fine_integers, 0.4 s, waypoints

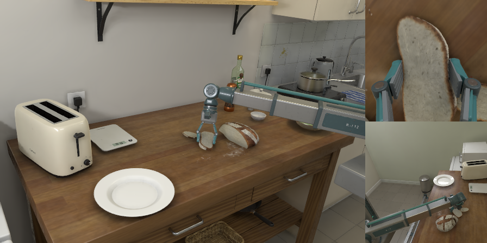R 633 486 16, -24 24 -94, 71 70 0, 59. Base. Camera -350 1373 684, 73 -55 -40, -58 -81 6
63255,48626,1637,-10859,-25973,-1867,5930,0,0,0

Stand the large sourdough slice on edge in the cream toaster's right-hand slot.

53922,49197,2094,-11825,-25599,-2127,5800,2,-11,-3
